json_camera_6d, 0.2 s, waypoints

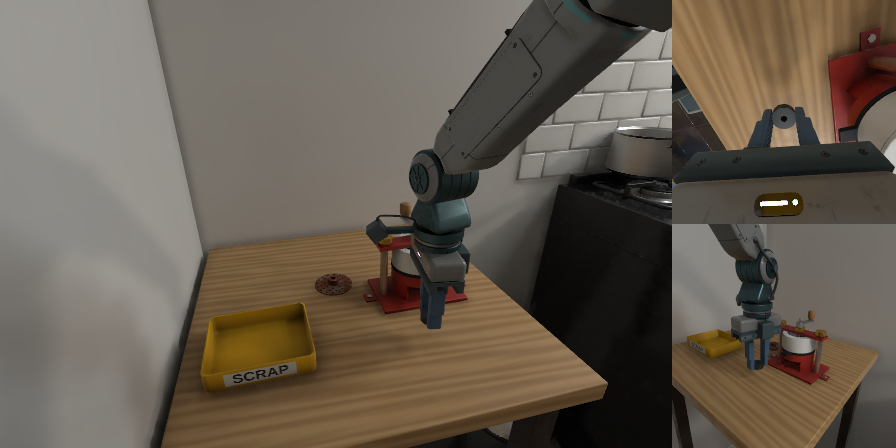R 148 139 546, 4 91 40, -5 -40 91, 29. Camera 407, -4 -91 -41
{"arm": {"position": [0.148, 0.139, 0.546], "rotation": [-0.998, 0.053, -0.027, -0.046, -0.402, 0.914], "gripper": 0.029}}

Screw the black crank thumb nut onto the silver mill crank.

{"arm": {"position": [0.148, 0.087, 0.549], "rotation": [-0.947, 0.163, -0.277, -0.319, -0.373, 0.871], "gripper": 0.021}}
